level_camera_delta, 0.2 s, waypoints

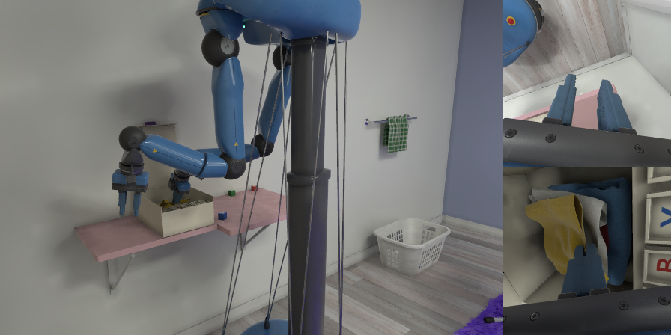R -331 454 1479, -28 88 37, 54 47 -70, 2. L -374 345 1028, -16 98 10, -98 -15 -13, 30. Base. Camera 556, 0 21 98, 100 1 0

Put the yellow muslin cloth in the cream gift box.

R501500500499500499515 B500500500
